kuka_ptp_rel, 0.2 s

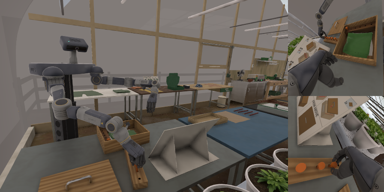R joints 26 74 -82 31 76 -43 -2, 739 -279 82, 0 0 -100, 99 11 0, 17, tips 15 29 125, 24 62 125, 6 60 125, -10 40 66, -21 39 60. L joints 33 85 -81 39 117 -85 -81, 614 230 199, -1 0 -100, -9 100 0, 58, tips 15 -10 124, 21 -83 125, 4 -84 125, -13 -84 122, -28 -85 109. Torso joints 625. Base. Camera 1006 -855 589, -37 90 -23, 92 39 3

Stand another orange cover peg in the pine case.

R: PTP_REL {A1 0.26, A2 0.19, A3 0.00, A4 0.45, A5 -0.13, A6 -0.26, A7 0.25}
R: GRIP(0.0)
R: SET_thumb({thumb_x 0.6, thumb_y 11.0, thumb_z -2.1})
R: SET_index({index_x -0.2, index_y -3.7, index_z -0.9})
R: SET_middle({middle_x 0.0, middle_y -5.1, middle_z -1.2})
R: SET_ring({ring_x 0.0, ring_y 0.0, ring_z -3.1})
R: SET_little({little_x -0.3, little_y 0.0, little_z -3.0})
L: PTP_REL {A1 0.05, A2 0.00, A3 0.00, A4 0.08, A5 0.00, A6 0.02, A7 0.03}
L: GRIP(58.9)
